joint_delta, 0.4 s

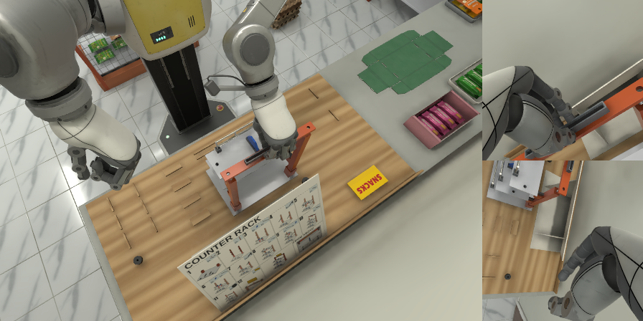R joints 145 69 -123 107 116 -74 -15, 584 -318 1305, 0 -65 -76, 53 65 -55, 14, tips 15 30 134, 17 72 135, 7 47 81, -11 43 71. L joints 125 42 -109 112 78 -59 100, 648 -10 1158, 1 1 -100, -100 0 -1, 5, tips 16 -38 134, 28 -58 135, 7 -60 134, -11 -60 131. Torso joints 733. Base. Camera 832 -191 1701, -33 19 -92, 54 84 -2

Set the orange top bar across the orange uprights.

R500500500500500500500499t500500500i500499499m500500500r500500500 L499504499503499500499495t508465484i493520490m500507497r500506498 B500500500
